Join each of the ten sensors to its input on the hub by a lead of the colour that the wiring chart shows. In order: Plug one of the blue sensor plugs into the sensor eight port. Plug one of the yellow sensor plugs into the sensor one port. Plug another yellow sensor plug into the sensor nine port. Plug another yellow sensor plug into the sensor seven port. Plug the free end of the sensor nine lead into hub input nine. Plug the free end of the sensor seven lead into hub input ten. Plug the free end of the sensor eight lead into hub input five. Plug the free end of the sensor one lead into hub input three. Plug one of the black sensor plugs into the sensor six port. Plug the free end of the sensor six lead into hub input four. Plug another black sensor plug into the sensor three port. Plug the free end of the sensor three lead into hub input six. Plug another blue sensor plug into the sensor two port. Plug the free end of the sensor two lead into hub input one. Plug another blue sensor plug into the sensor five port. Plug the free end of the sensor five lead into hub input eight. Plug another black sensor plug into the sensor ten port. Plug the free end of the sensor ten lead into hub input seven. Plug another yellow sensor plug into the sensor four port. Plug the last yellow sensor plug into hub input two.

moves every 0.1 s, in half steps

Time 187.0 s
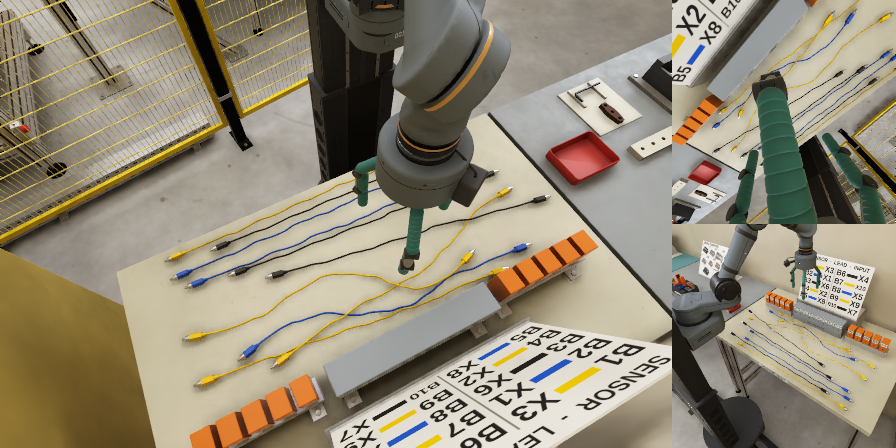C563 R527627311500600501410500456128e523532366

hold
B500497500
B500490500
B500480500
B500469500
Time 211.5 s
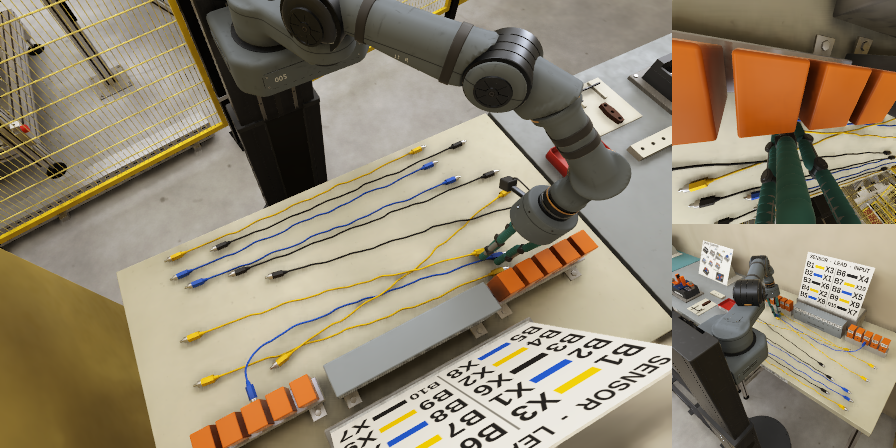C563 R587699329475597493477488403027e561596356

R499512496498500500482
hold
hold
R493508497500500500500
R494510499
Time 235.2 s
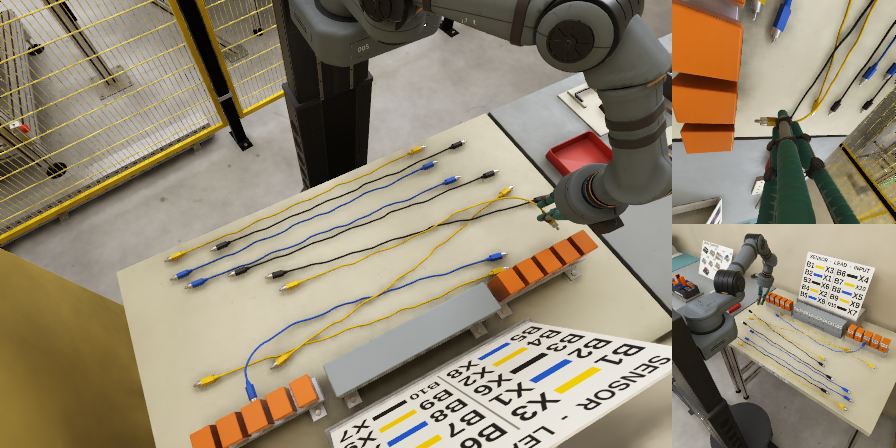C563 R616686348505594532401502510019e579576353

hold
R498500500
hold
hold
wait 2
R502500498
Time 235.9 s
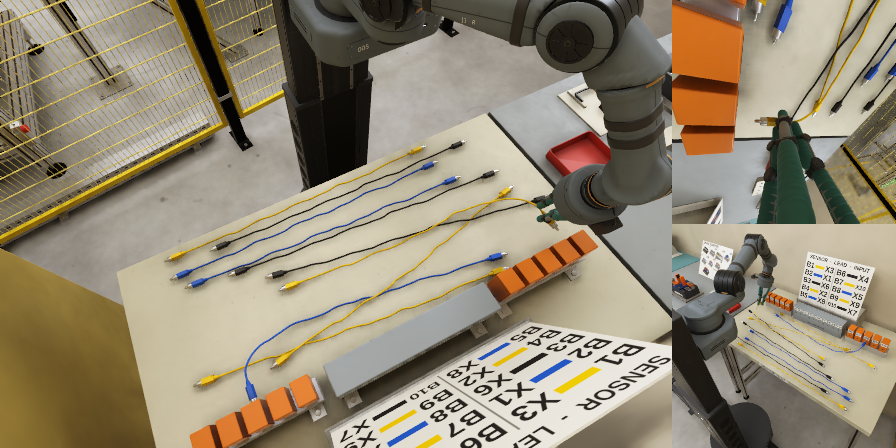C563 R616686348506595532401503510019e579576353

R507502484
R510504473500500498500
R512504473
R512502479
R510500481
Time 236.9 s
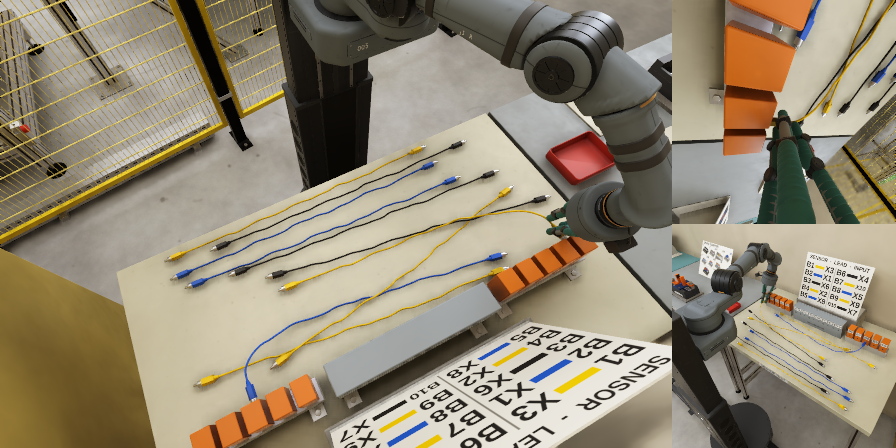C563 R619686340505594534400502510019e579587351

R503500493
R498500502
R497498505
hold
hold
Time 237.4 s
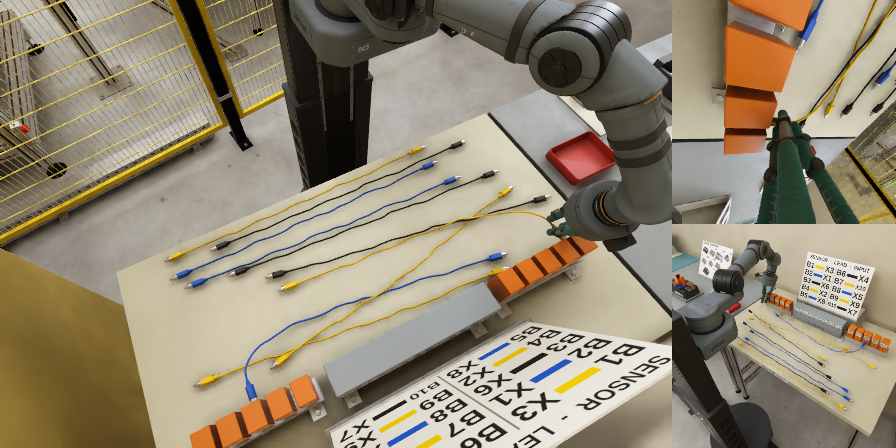C563 R619686340507595531401504510019e579583351

hold
R497500505500500502510
R497500505500500502506
hold
hold
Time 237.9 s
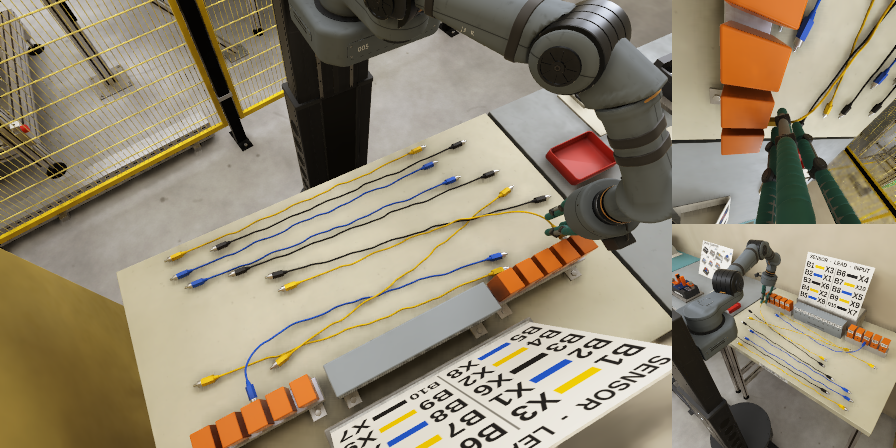C563 R619686341506595531401503510025e579583351

R500492500
R499472504
R490454512500504500500
R474446528500516502500
R449452528503526503505
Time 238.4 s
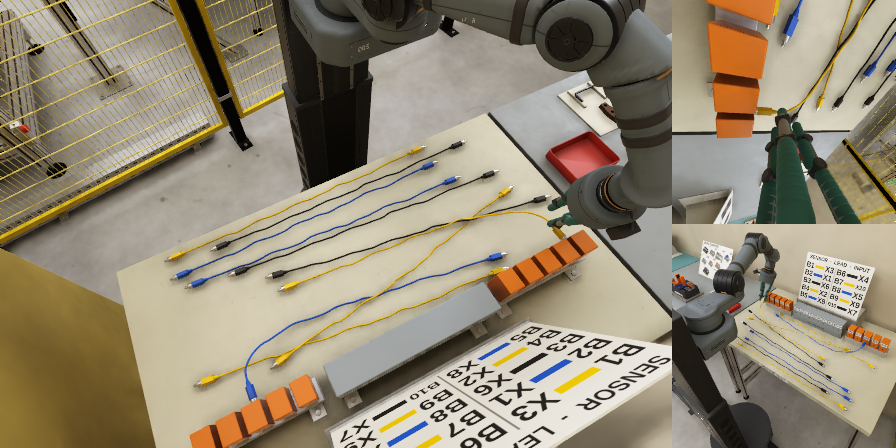C563 R617678344507595531401503515025e577572353

R425470504503532503500
R412486481503536505500
R407496468505538505500
R408498463503538505500
R410498463503536505500
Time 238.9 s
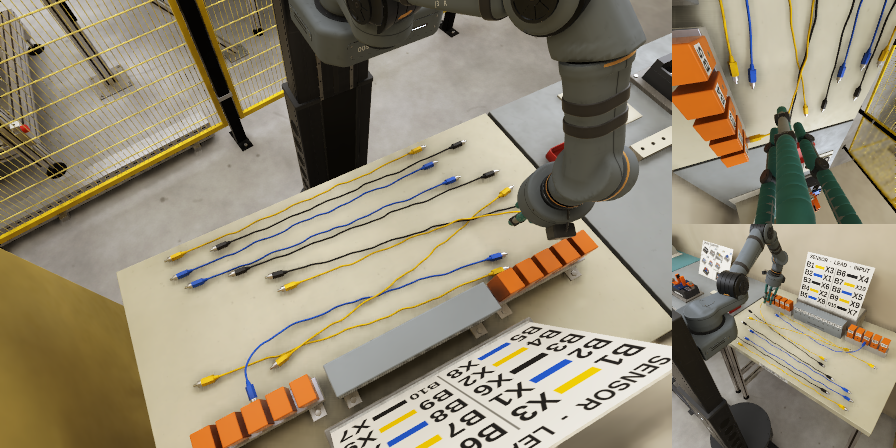C563 R594674339514595529412499548030e560558347

R410498465503536505500
R411500460503538505500
R411502460501538506500
R411502458501536506500
R411500460503536505500
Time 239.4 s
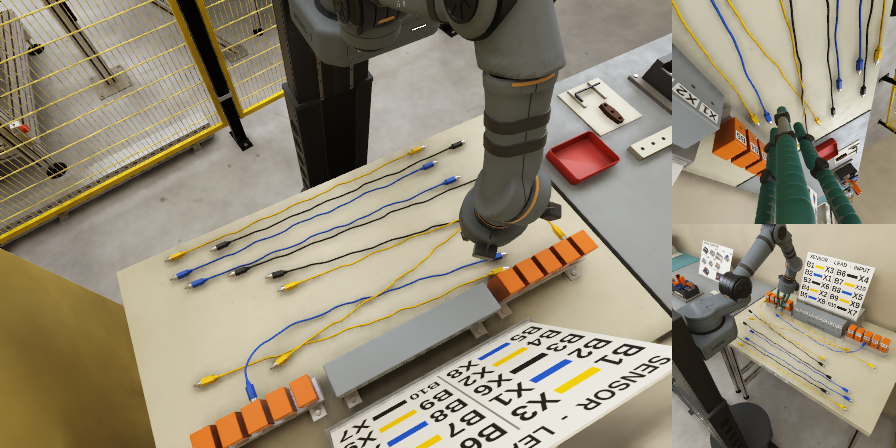C563 R569674328520595525434494575030e541555340

R413500460503538505500
R413502458501538506500
R412502456501536506500
R411500458501536506500
R411500458501538506500
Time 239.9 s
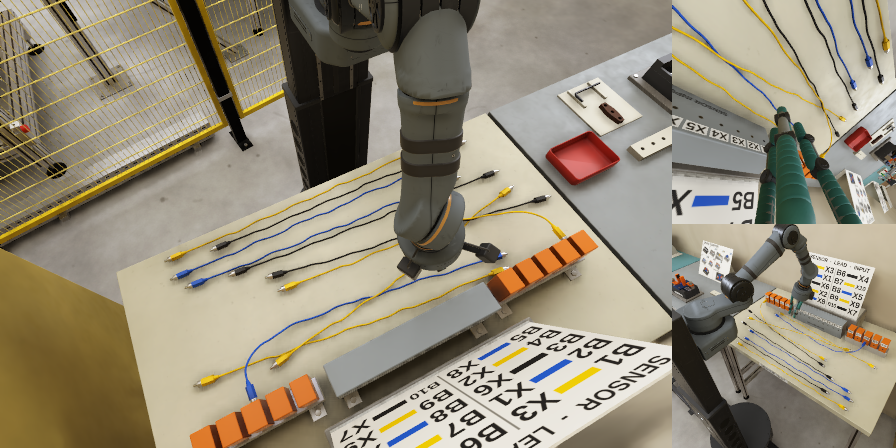C563 R545674317523595519465490593030e522554335

R411502458501538504500
R411502458501538504500
R413502458501538506500
R419500461501536506500
R429500465501534506500
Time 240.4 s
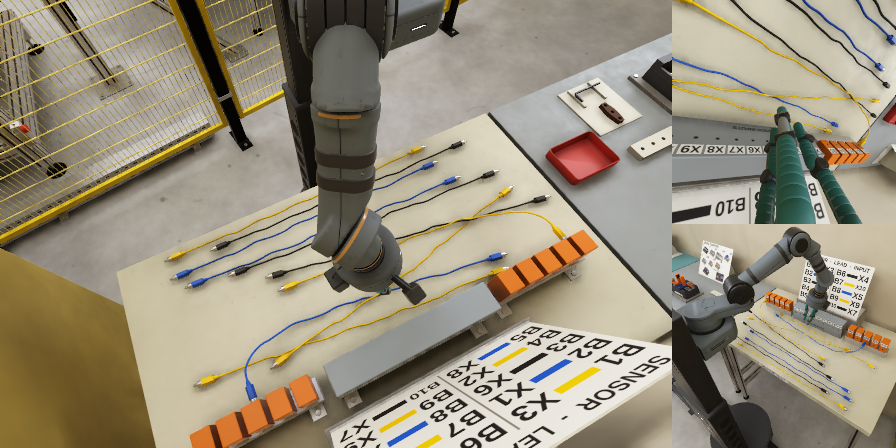C563 R522674305525596512501488599030e504557333

R442500472501530504500
R461500480501520504500
R481500490498510502500
hold
R500500500
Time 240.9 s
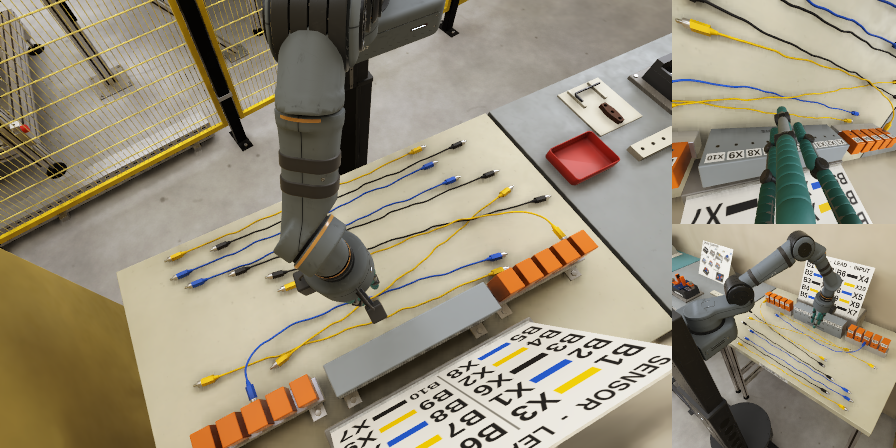C563 R513674301525597508517487598030e498558333

hold
B500498500
B500491500
B500480500
B500468500
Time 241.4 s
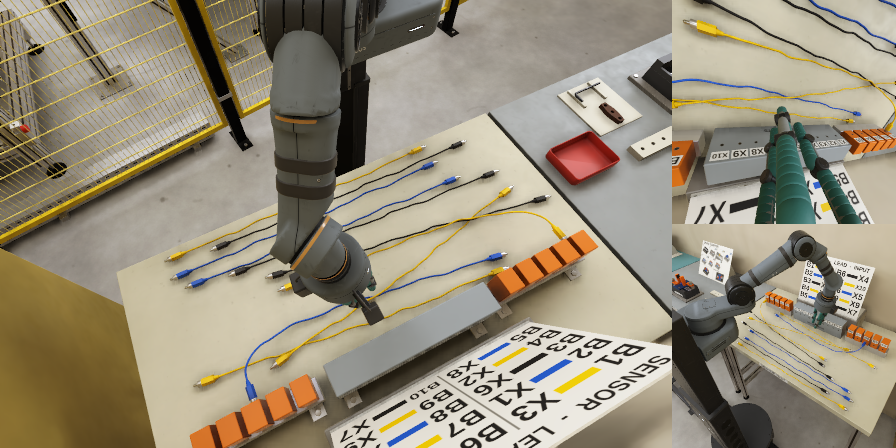C563 R510674300524597508517488598030e495558331

B500457500
B500448500
B500442500
B500438500
B500436500
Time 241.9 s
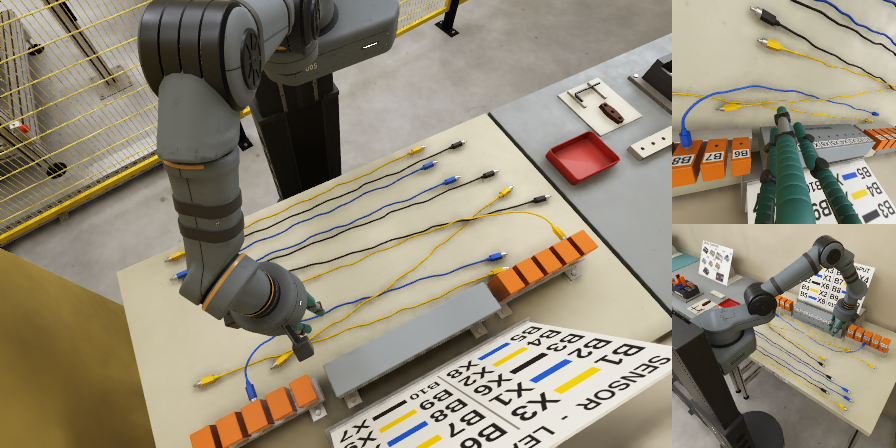C563 R484674287524597508517488598030e469558319

B500436500
B500438500
B500443500
B500450500
B500458500
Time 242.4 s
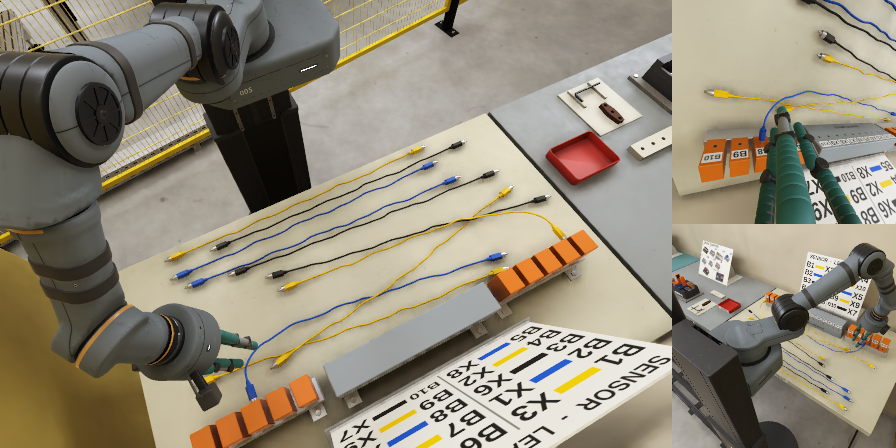C563 R454674272525597508517487598030e440558305

B500469500
B500480500
B500491500
hold
hold
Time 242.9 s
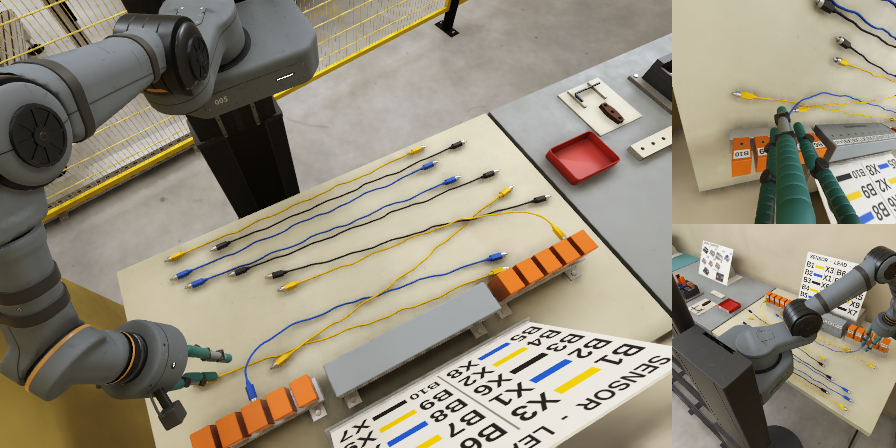C563 R445674268525597508517487598030e431558300

hold
hold
hold
hold
hold
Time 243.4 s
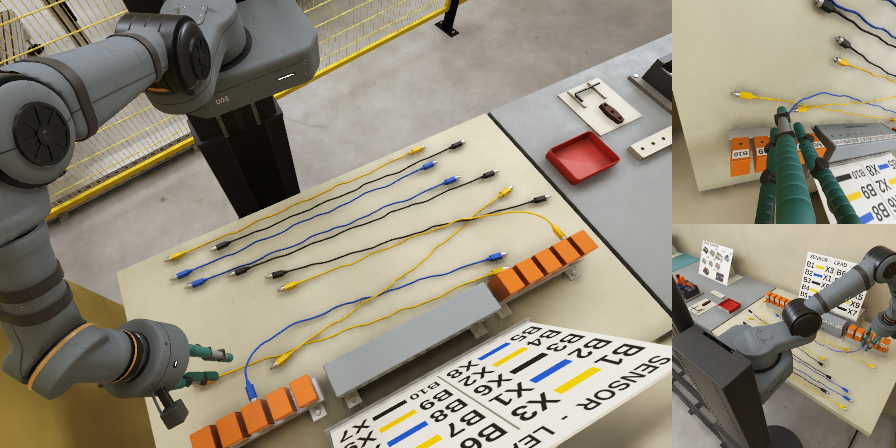C563 R446674268524597508517488598030e431558300

R491522496
R482546492
R477560489
R477562489
R477564489500498500500
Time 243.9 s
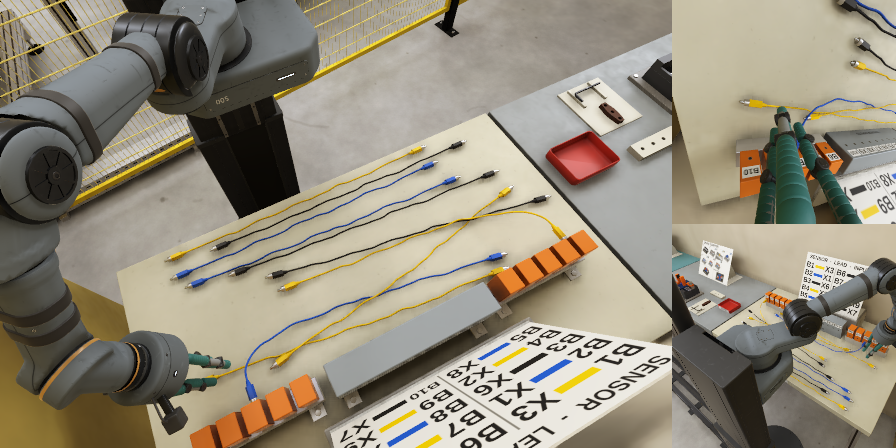C563 R441686266525597509517487598030e428568296

R477562491
R482554492
R487544495
R493530497
R498518498
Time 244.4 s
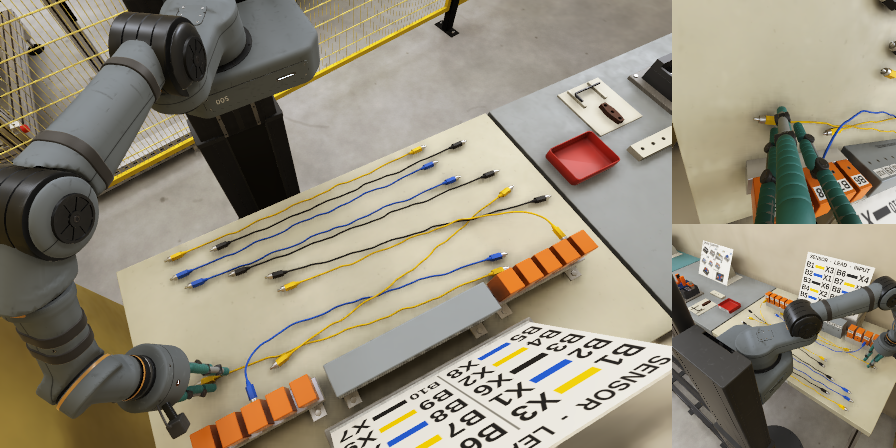C563 R437699264525596509516486598030e425581294

hold
hold
hold
R500500500500500500479
hold
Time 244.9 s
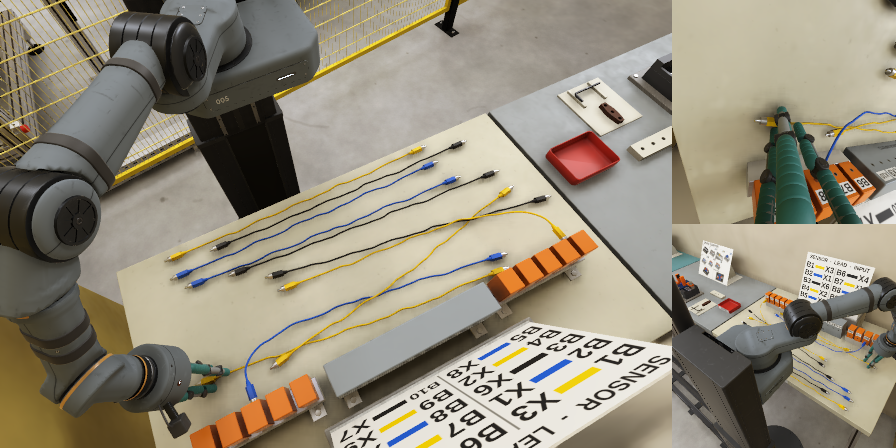C563 R437700264525597509516487598029e425582293

hold
hold
hold
hold
hold
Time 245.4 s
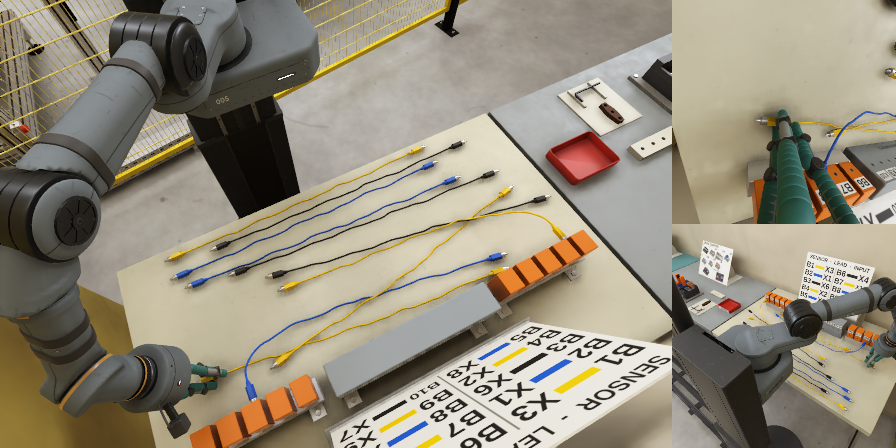C563 R437700264525597509516487598019e424582293

hold
R490490502
R476480503
R458472505
R447470510
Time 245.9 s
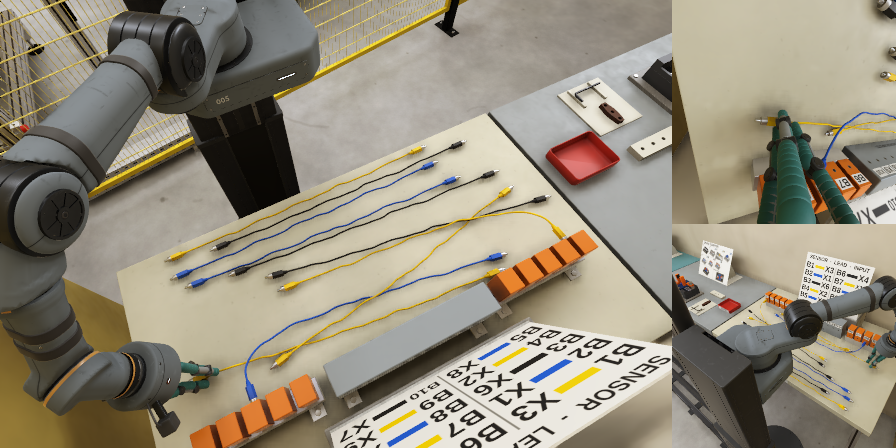C563 R432696265524597509516487598019e421579295

R435476512
R427486514
R423494513
R423498513
R423500513
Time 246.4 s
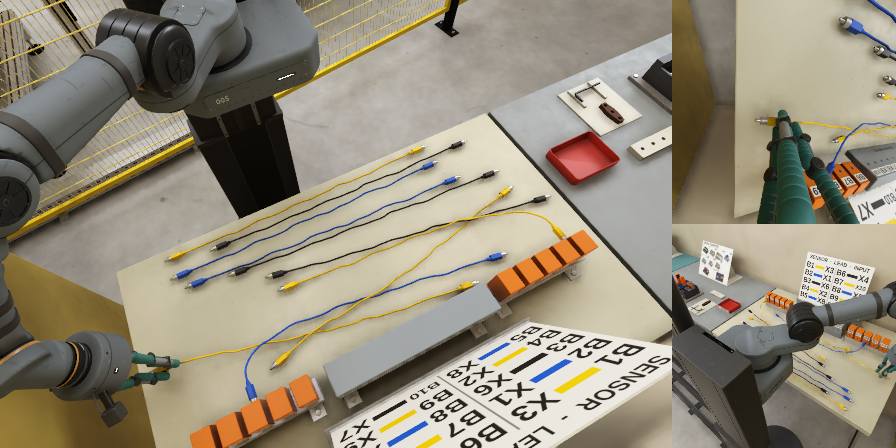C563 R413693268525596509516487598019e407577299

R425500513
R437500512
R453500509500500502500
R474500504
R492500502
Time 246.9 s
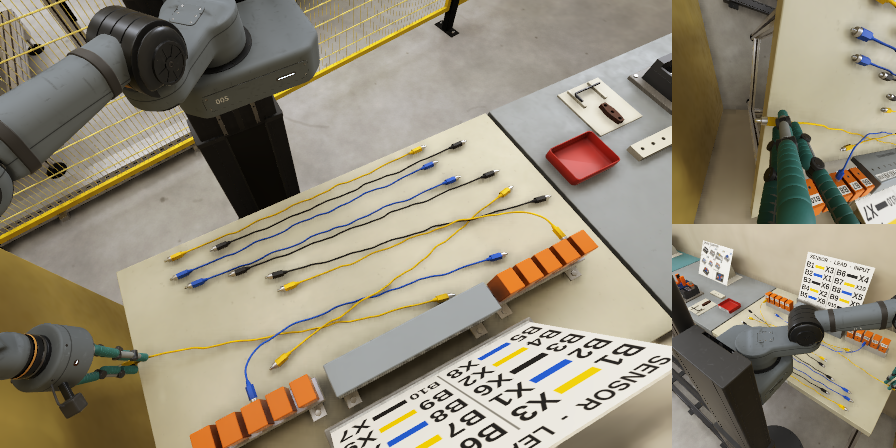C563 R398693271525597509516487598019e398579302

hold
hold
hold
hold
hold
hold
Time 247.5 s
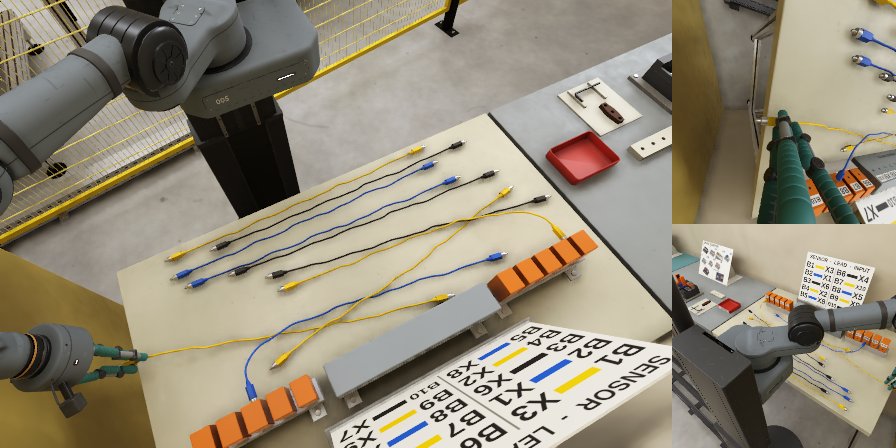C563 R398693271524597509516487598019e398579302

hold
hold
hold
hold
hold
hold
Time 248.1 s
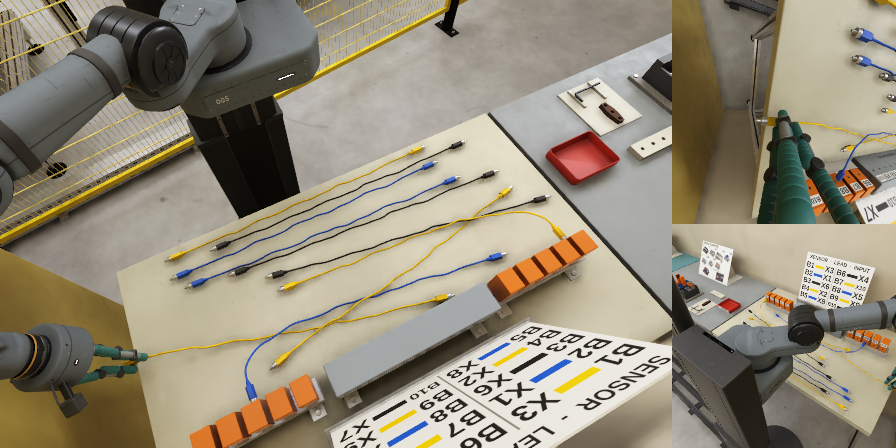C563 R398693271524597509516487598019e398579302

R485500505
R468500511
R451500519
R440500524
R432500527
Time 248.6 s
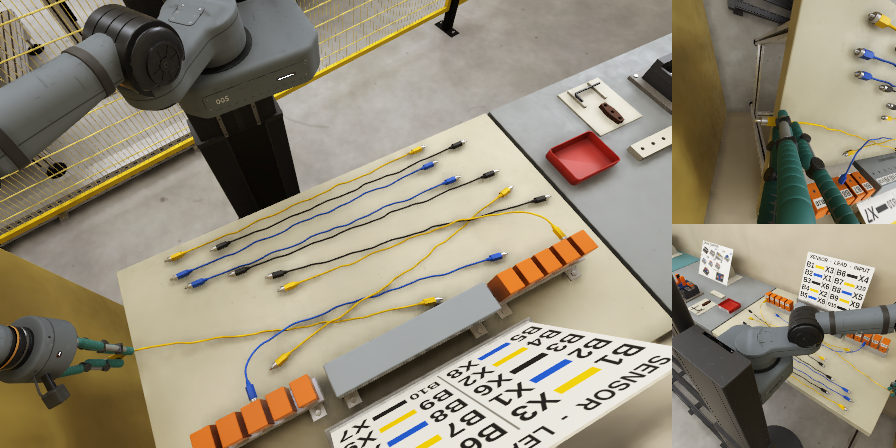C563 R388693274524597509516487598019e391580305

R430500528
R438500524
R451500517
R474500510
hold
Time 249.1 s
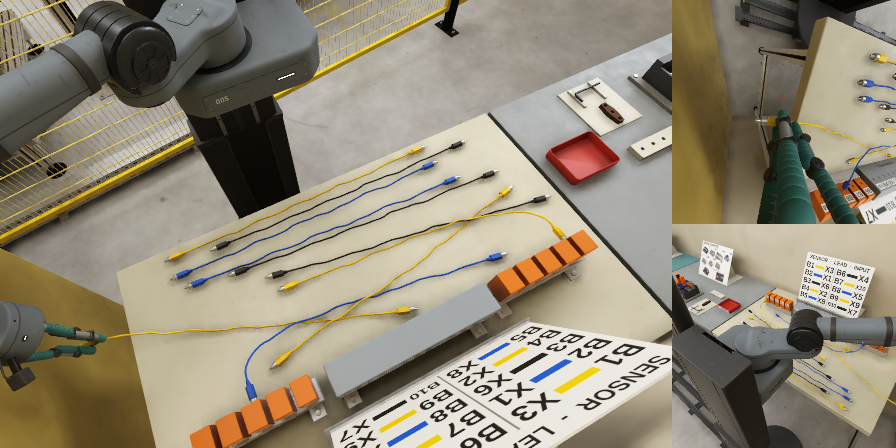C563 R374693280525597509516487598019e382583310

hold
hold
hold
hold
R509486496
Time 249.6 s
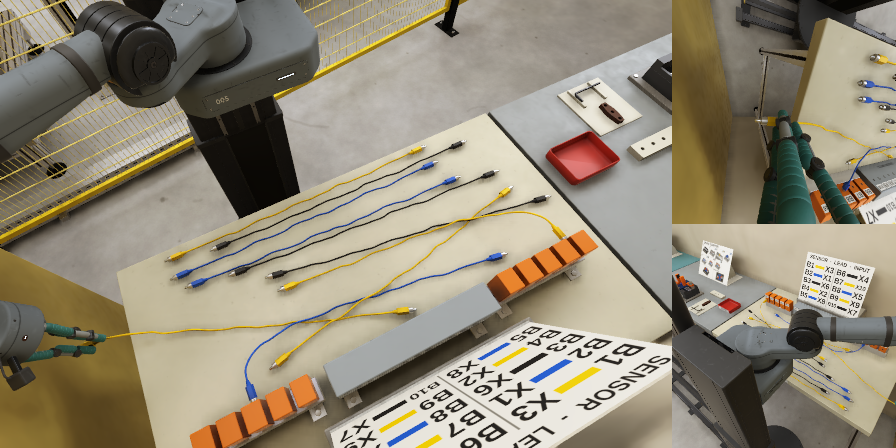C563 R374692280524597509516487598019e382583310

R519468494500498500500
R531450493500488502500
R539438491503478503500
R546428488503468503500
R550424487505464505500
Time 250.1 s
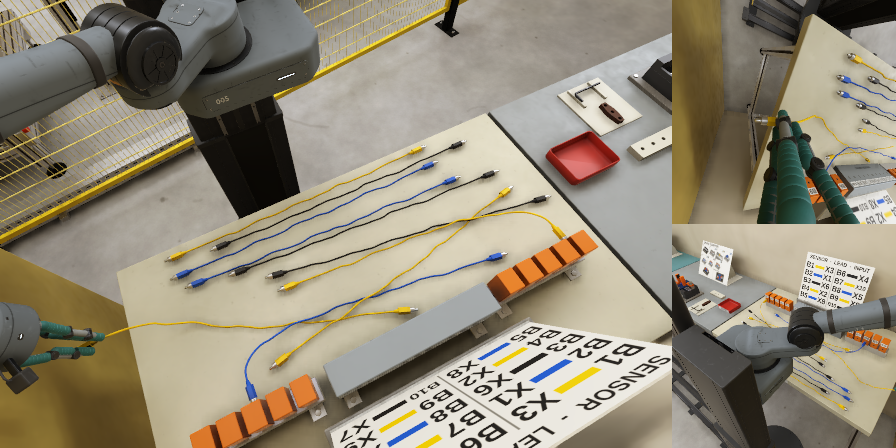C563 R384676277519597513498487599019e391569308

R557426487505462505500
R561428486503462505500
R565434488503460505500
R569440487506460507500
R575448485506462507500
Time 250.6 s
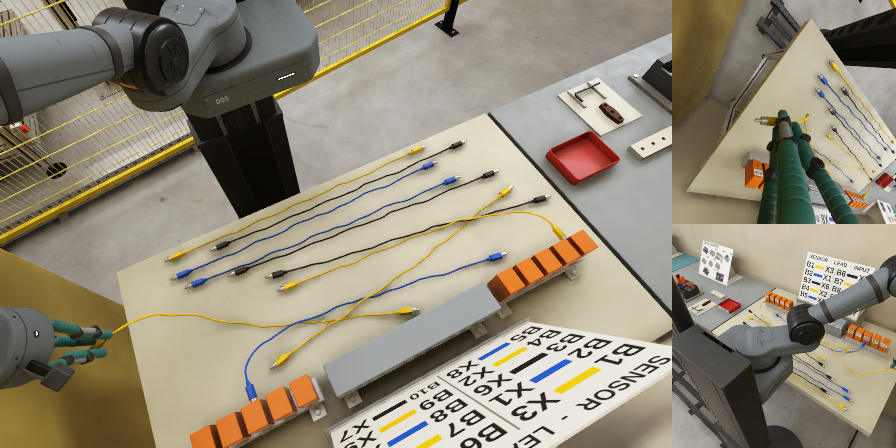C563 R401658273507598521464483592019e409556306

R581454486503462505500
R583462487503462505500
R585468487503462505500
R589482484503462505500
R589498484503462505500
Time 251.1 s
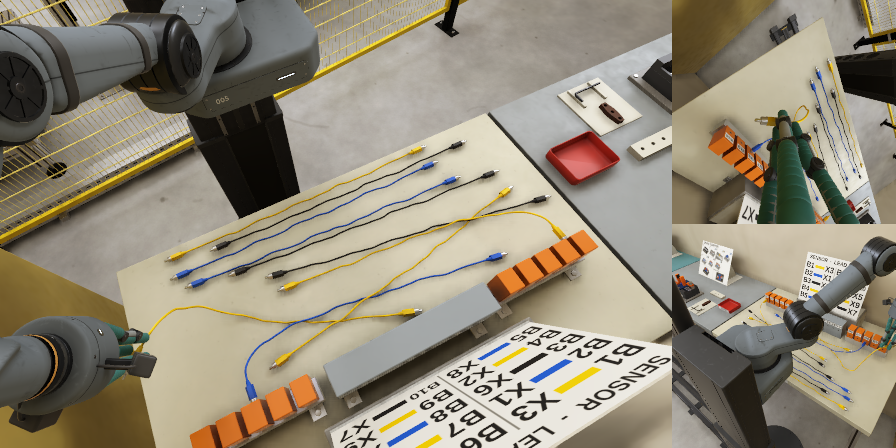C563 R424650270493597523434478572019e430550305

R583524486503462505500
R573546488501464506500
R559566489501462506500
R545576492501462506500
R531586493501462506500
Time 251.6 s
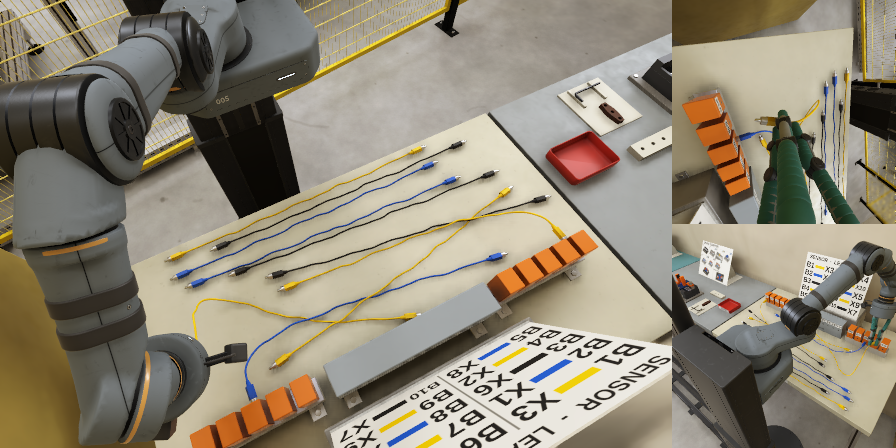C563 R441666267479596521415472544019e448559299

R519588494501462504500
R510582492499462504500
R507572486499464504500
R507556486501468504500
R505540487501476504500
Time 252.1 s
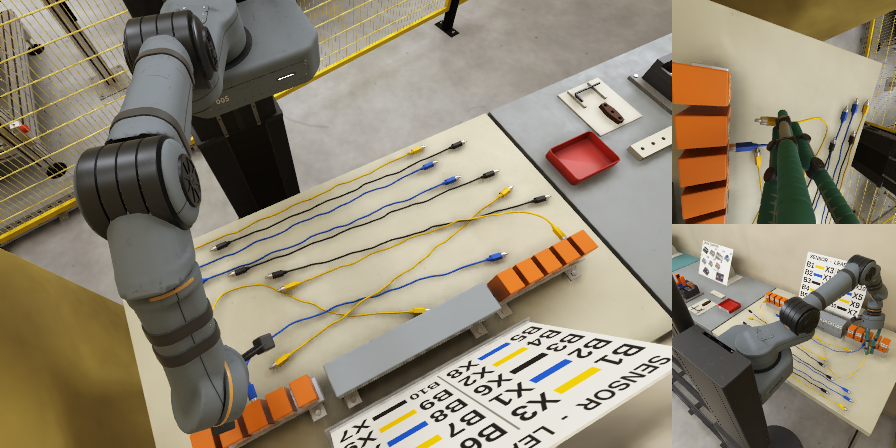C563 R444685264469594514407467514019e456574295

R504520491498486502500
hold
hold
hold
hold
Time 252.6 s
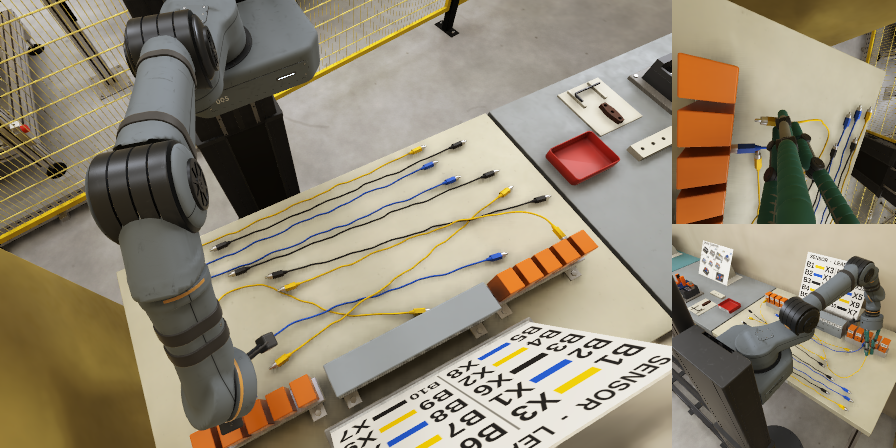C563 R444687264468594512406467510019e458575295

hold
hold
hold
R506500482
R513500468502498502500
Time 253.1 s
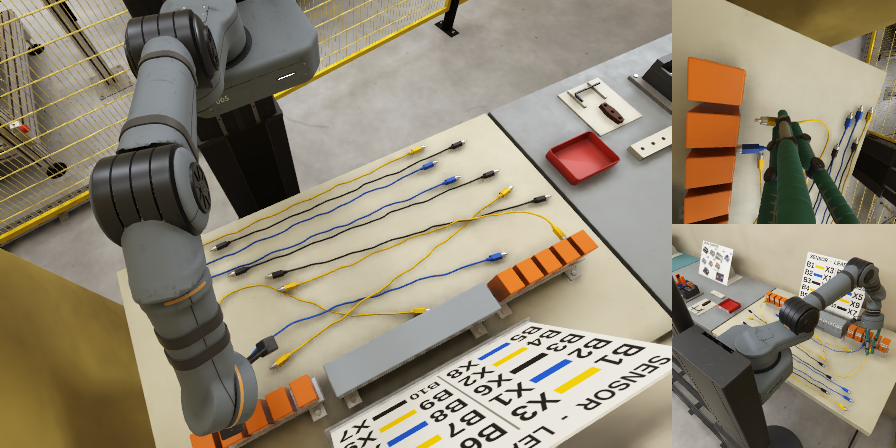C563 R445687261468594513406467510019e458577295

R514500470
R511500477
R510500481
R510500481
R511500477
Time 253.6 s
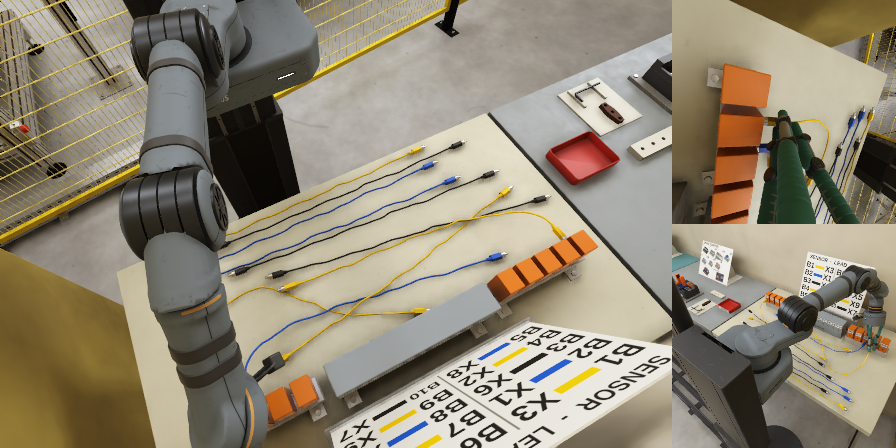C563 R447687256467593515406466510019e460585294

R515500474
R513500477
R510500479
R503500493
R496500501
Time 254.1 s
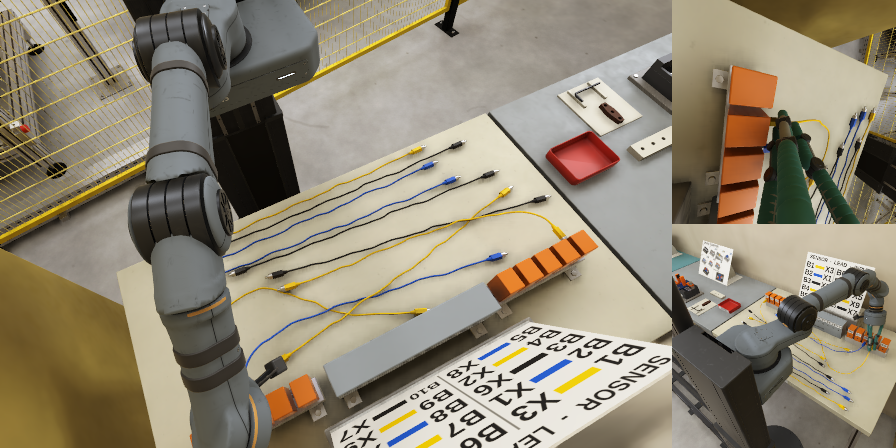C563 R448687255467593514407466509019e461588293

R497498503
R497498503
hold
hold
hold
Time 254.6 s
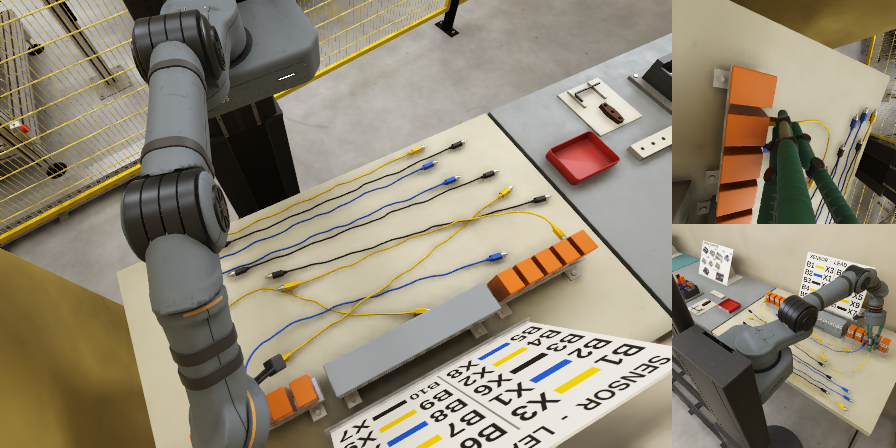C563 R448687255468594513406466509019e460585294

hold
hold
hold
hold
hold
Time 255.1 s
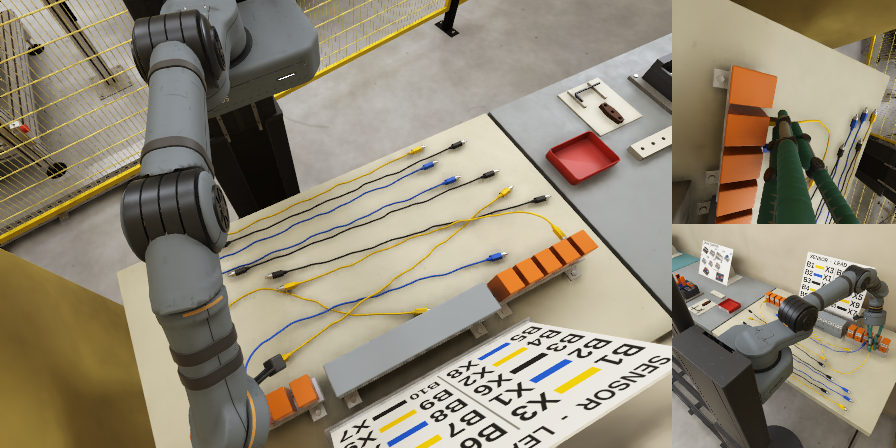C563 R448687255468594513406466509019e460585294

hold
hold
hold
hold
hold
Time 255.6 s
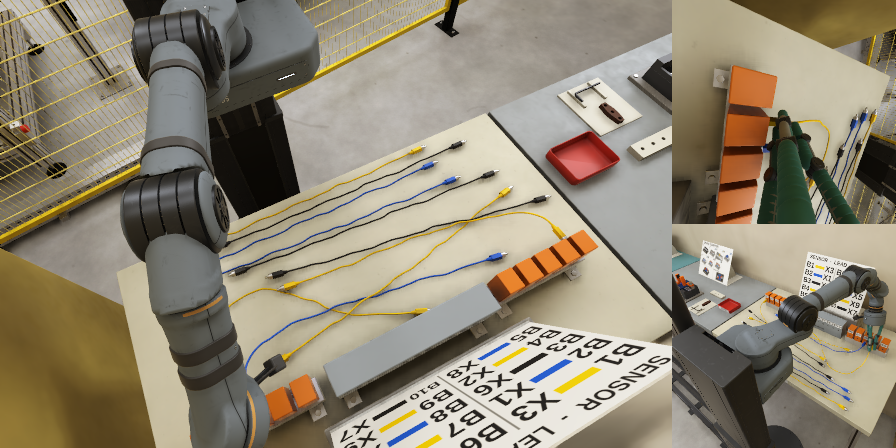C563 R448687255468594513406466509019e460585294

hold
hold
hold
hold
R497500503500502500510
